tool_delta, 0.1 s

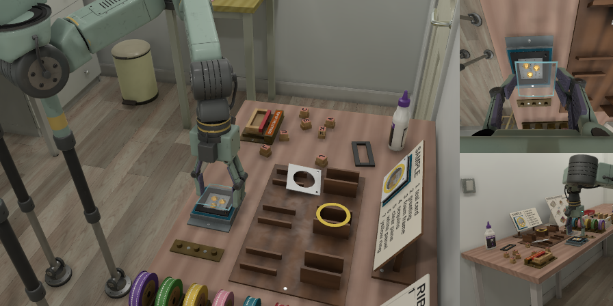R -67 644 714, -2 99 -10, 94 -2 -35, 71. Base. Camera 1391, -4 61 79, 100 7 0

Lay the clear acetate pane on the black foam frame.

R507490506501509497499
